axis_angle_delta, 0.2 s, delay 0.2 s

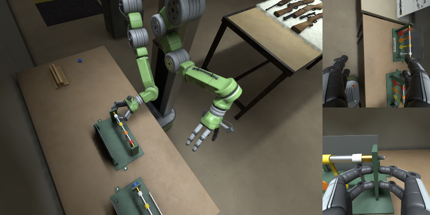R 434 173 83, 97 -9 -23, -9 -100 0, 7, tips 19 -12 130, 18 11 131, -18 11 131, -18 -11 131. L 217 589 260, 43 27 -86, 90 -13 41, 126, tips 18 74 147, 18 -74 147, -18 -74 147, -18 74 147. Base. Camera 578 616 948, -40 -33 -86, -78 62 12

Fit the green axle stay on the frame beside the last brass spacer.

right position: 0.0 0.0 0.0; gripper: 2.4; thumb: 0.0 -0.7 0.0; index: 0.0 1.0 0.0; middle: 0.0 0.9 -0.1; ring: 0.0 -0.9 0.0
left position: 0.0 0.0 0.0
base: 0.0 0.0 0.0
